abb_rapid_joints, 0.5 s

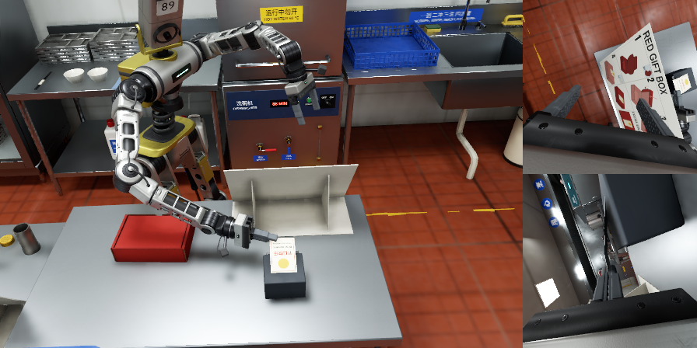R joints 46 52 -77 67 -91 -26 81, 638 -353 907, 98 18 -10, -12 7 -99, 0. L joints 111 -3 -103 43 -78 80 41, 614 -8 1158, 34 -3 -94, -8 -100 0, 100. Torso joints 463. Base. Camera 1050 -1167 1867, -38 70 -61, 89 44 -5
T_ROB_R: MoveAbsJ [45.7,51.8,-76.9,67.5,-91.3,-25.5,81.5], vmax, fine, tool0;
T_ROB_R: g_MoveTo 0.1;
T_ROB_L: MoveAbsJ [110.8,-3.1,-103.4,43.2,-78.2,80.3,41.0], vmax, fine, tool0;
T_ROB_L: g_MoveTo 100.4;
Set_torso [463.5];
Set_base [0.0,0.0,0.0];

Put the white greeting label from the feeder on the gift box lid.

T_ROB_R: MoveAbsJ [47.7,59.2,-71.0,81.0,-71.7,-18.6,61.8], vmax, fine, tool0;
T_ROB_R: g_MoveTo 0.0;
T_ROB_L: MoveAbsJ [110.8,-3.1,-103.4,43.1,-78.2,80.4,40.9], vmax, fine, tool0;
